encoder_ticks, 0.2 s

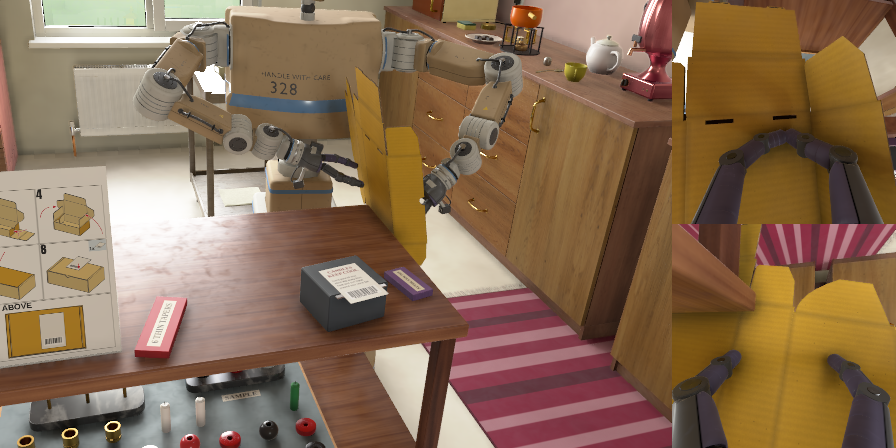R joints 85 23 -117 113 8 -8 -17, 326 101 862, 7 94 -33, -100 8 0, 101, tips 0 -58 146, 0 59 146. L joints 96 46 -123 92 -10 21 -16, 493 162 805, 25 -75 -62, 95 31 0, 0, tips 0 8 142, 0 -4 142. Torso joints 391. Base. Camera 1860 -245 1497, -88 18 -44, 16 98 6
3015,2305,712,3338,2145,1952,1853,101,0,-58,146,0,59,146,3143,2572,652,3095,1934,2282,1862,0,0,8,142,0,-4,142,391,0,0,2048

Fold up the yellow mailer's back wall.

3071,2274,731,3296,2072,1970,1932,99,0,-58,146,0,57,146,3140,2562,654,3096,1935,2280,1865,0,0,3,141,0,2,140,391,0,0,2048
